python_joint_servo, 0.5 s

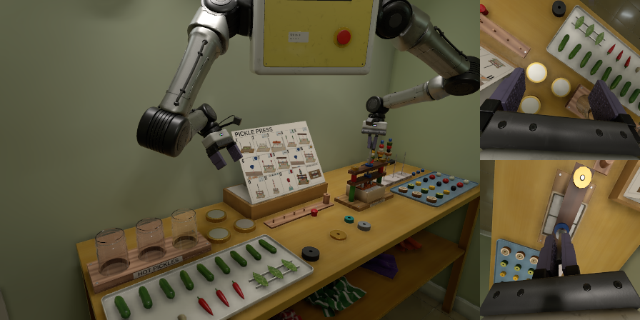R joints 19 64 -50 101 72 -77 57, 347 -405 253, -23 13 -97, 49 87 0, 9. L joints -41 21 1 135 53 -104 76, 93 214 279, -35 -51 -79, -84 55 2, 94. Torso joints 741. Base. Camera -874 232 594, 95 -5 -31, -5 -100 0
right.servo_j([0.329, 1.122, -0.866, 1.756, 1.263, -1.339, 0.993])
right.gripper.move(0.009)
left.servo_j([-0.716, 0.375, 0.020, 2.349, 0.929, -1.814, 1.331])
left.gripper.move(0.094)
torso.move(0.741)
base.move(0.000, 0.000, 0.000)

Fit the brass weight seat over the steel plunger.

right.servo_j([0.330, 1.126, -0.865, 1.762, 1.266, -1.341, 0.995])
right.gripper.move(0.020)
